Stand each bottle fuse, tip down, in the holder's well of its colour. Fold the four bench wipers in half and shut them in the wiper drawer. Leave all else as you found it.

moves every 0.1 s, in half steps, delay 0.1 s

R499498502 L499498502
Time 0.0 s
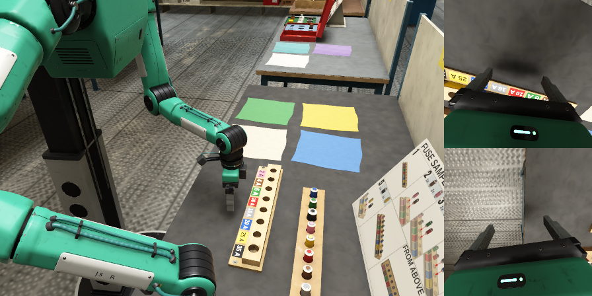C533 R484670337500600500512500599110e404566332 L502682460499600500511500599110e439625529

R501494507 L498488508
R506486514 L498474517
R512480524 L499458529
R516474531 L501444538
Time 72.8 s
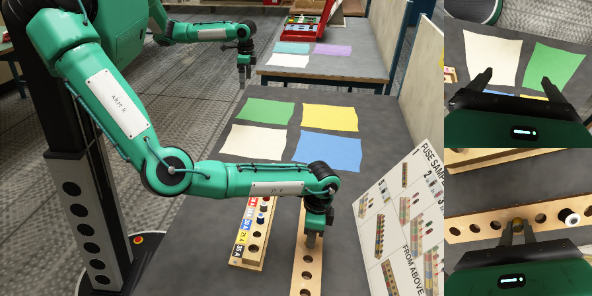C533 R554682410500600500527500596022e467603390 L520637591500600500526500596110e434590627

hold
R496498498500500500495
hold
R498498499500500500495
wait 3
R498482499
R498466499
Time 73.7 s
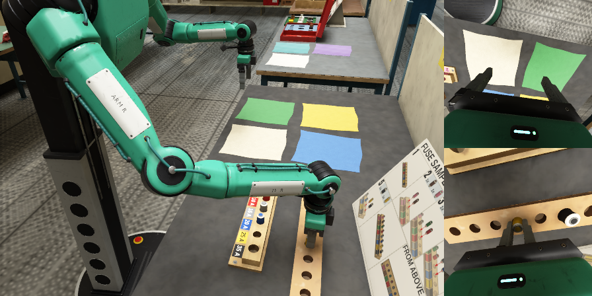C533 R554682410499600499527501596020e466603389 L520637591500600500526500596110e434590627

R497450496503500499500e498488477
R495440497
R487438500
R476446503500500500500
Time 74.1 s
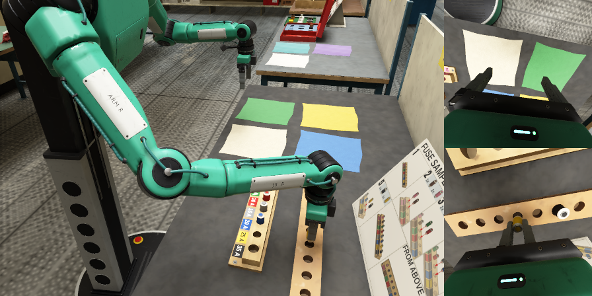C533 R554671410500600501527499596020e465601383 L520637591500600500526500596110e434590627

R458464508
R443480511
R430490514
R426496514
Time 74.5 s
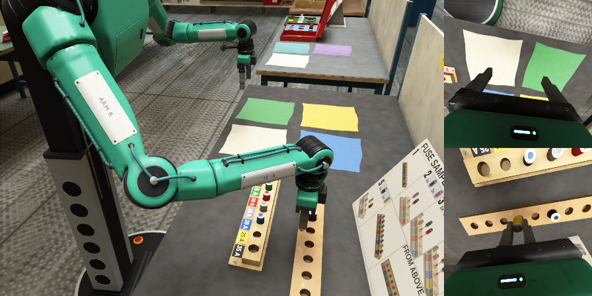C533 R545664412500600500527500596020e456603378 L520637591500600500526500596110e434590627

R423500514
R425500515
R425500515
R430502514e455504477
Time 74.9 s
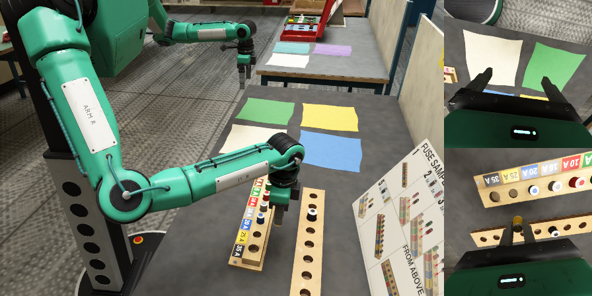C533 R529664416501600500527500596020e444606373 L520637591500600500526500596110e434590627

R447514511
R468528506
R485534503
R496528500
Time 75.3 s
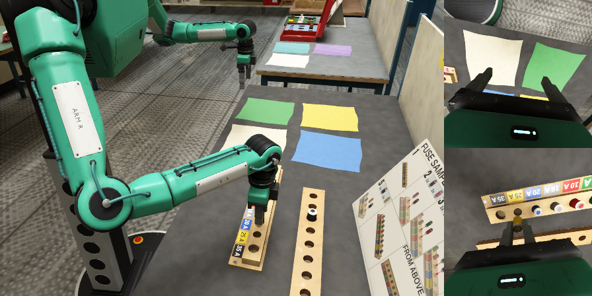C533 R519668418500600500527500596020e438608371 L520637591500600500526500596110e434590627

R498516499
hold
hold
hold
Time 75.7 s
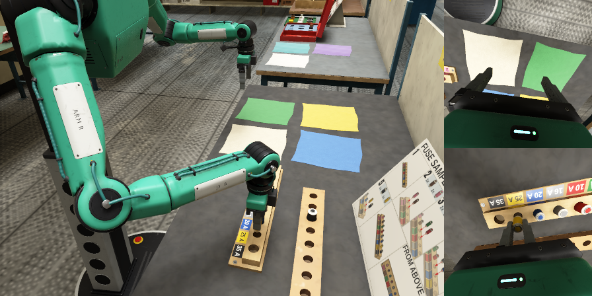C533 R519671418500600500527500596020e438608372 L520637591500600500526500596110e434590627

R499500497
R501502498
R500504500
R498506499
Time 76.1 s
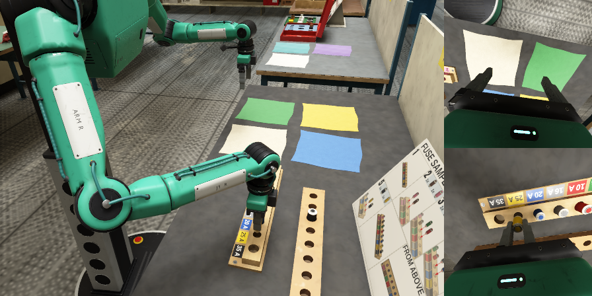C533 R519672418500600500527500596020e438608372 L520637591500600500526500596110e434590627

R498510499
R498510499
R498510499
R498510499
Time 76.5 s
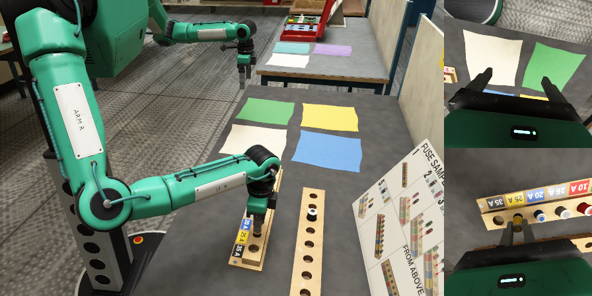C533 R519674418500600500527500596020e438609373 L520637591500600500526500596110e434590627

R498510499
R498510499
R498510499
R497510501
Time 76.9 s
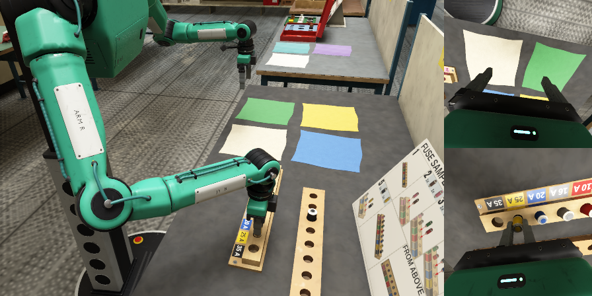C533 R519677418500600500527500596020e438609373 L520637591500600500526500596110e434590627

R497510501
R498510499
R498510499
R498508499
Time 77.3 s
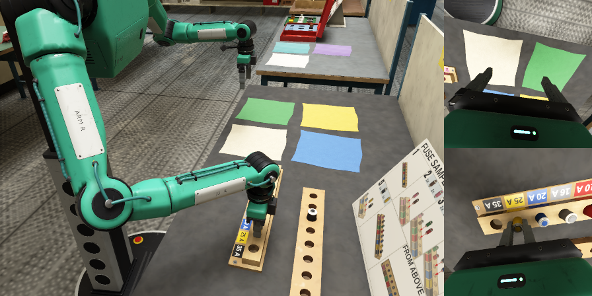C533 R519679418500600500527500596020e438610374 L520637591500600500526500596110e434590627

R498506499
R498504499
R498498499
hold
hold
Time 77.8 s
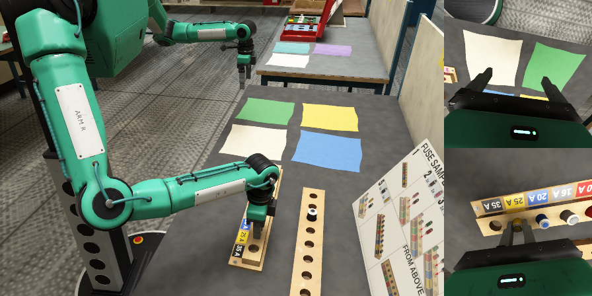C533 R519680418500600500527500596020e438610374 L520637591500600500526500596110e434590627

hold
hold
hold
R498498499500500500517
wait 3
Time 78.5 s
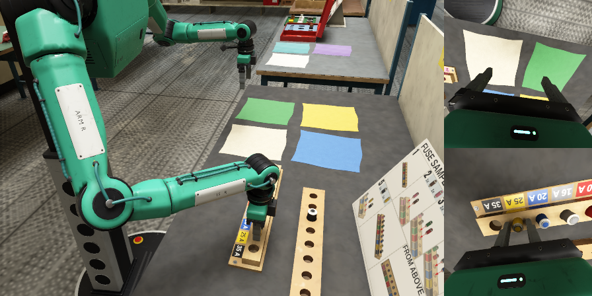C533 R519680418500600500527500596037e438610374 L520637591500600500526500596110e434590627

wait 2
R498484499
R498468499
R499454497498500499500
R502448501
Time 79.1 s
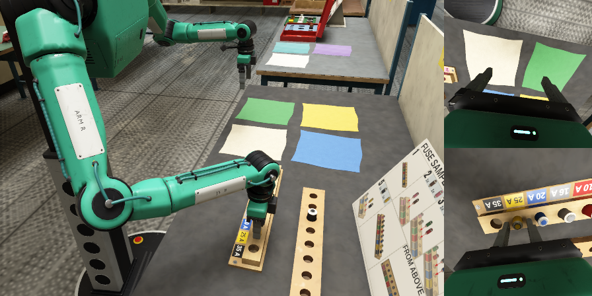C533 R519676418500600500527500596037e438609373 L520637591500600500526500596110e434590627

R517454506
R532466512
R550480521
R559492526500500500503
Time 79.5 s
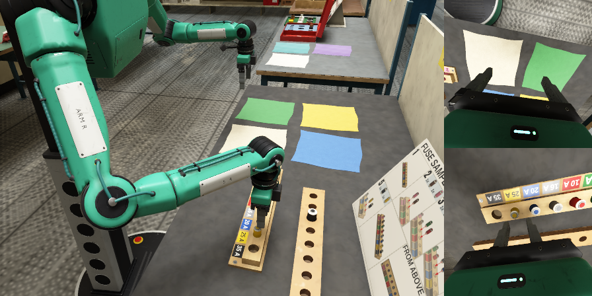C533 R524667420500600500527500596037e444608375 L520637591500600500526500596110e434590627

R565498527
R566498525
R566498525
R563498526
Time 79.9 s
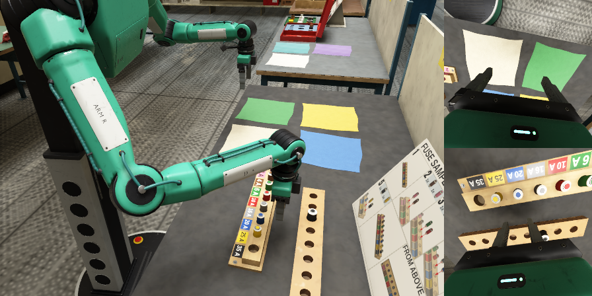C533 R539667426500600500527500596040e457607385 L520637591500600500526500596110e434590627

R563498526
R563498526
R562500523
R558506523
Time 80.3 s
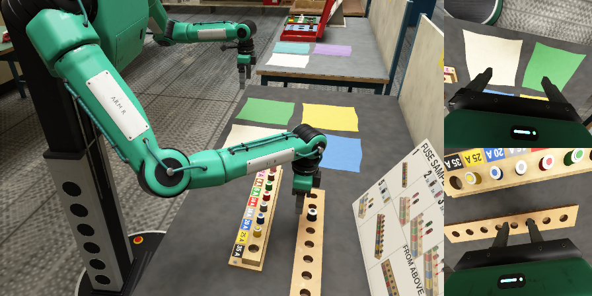C533 R553667432500600500527500596040e469603395 L520637591500600500526500596110e434590627

R543522517
R527538509
R511546501
R503548499
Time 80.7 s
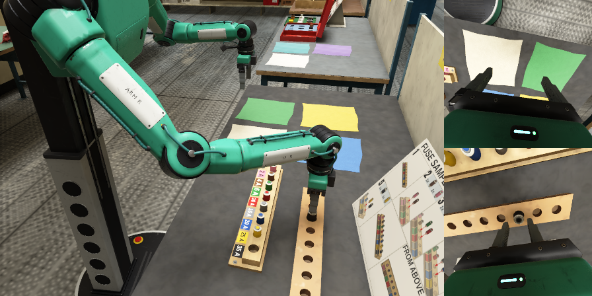C533 R561673435500600499527501596040e475601404 L520637591500600500526500596110e434590627

R498540499
R496530498
R496514498
hold
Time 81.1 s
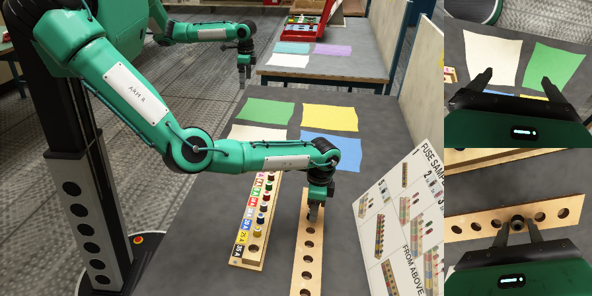C533 R561682435500600500527500596040e476601407 L520637591500600500526500596110e433590627

R498498499
hold
R498498499500500500495
hold
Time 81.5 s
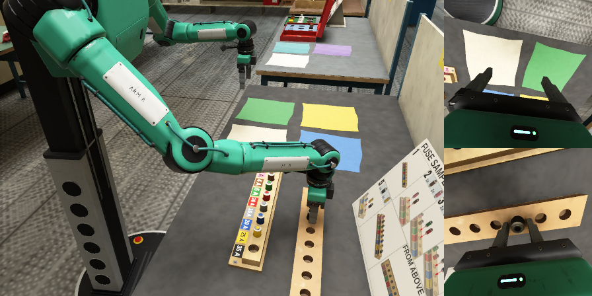C533 R561682435500600500527500596035e476601407 L520637591500600500526500596110e434590627

R496498498500500500495
hold
R497498496500500500495
hold
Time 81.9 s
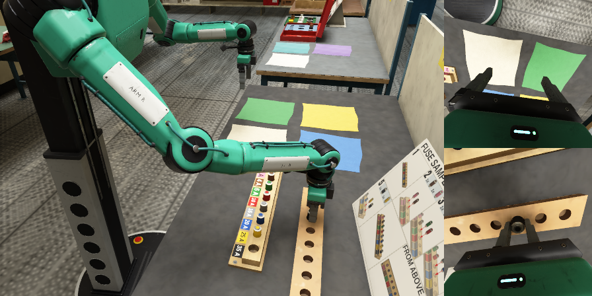C533 R561682435500600499527501596026e476601407 L520637591500600500526500596110e434590627

R498498499500500500495
hold
R498498499500500500495
hold
hold
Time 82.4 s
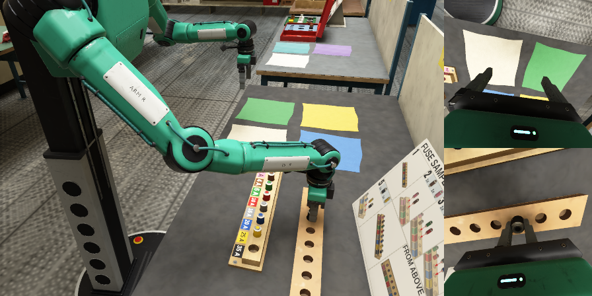C533 R561682435500600499527501596025e476601407 L520637591500600500526500596110e434590627

R498482499
R498464499501500498504
R496446498e499494475
R493438496e501492471
R487438491
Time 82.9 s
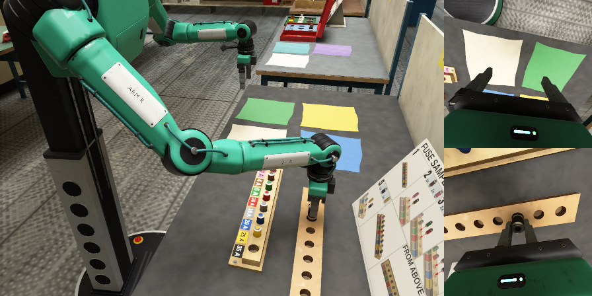C533 R561674435501600499527500596025e475601402 L520637591500600500526500596110e434590627

R476448485502500501500
R461464475
R448480466
R437492461
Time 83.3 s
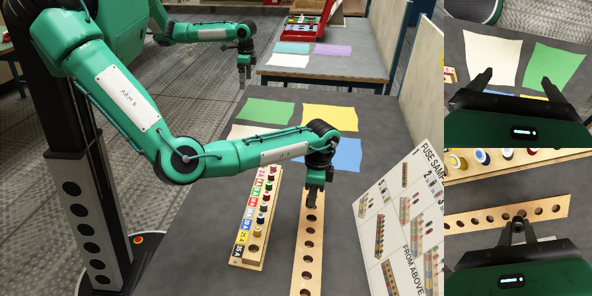C533 R556664431501600500527500596025e468603392 L520637591500600500526500596110e434590627

R432498458
R431500455
R432500456
R432500458
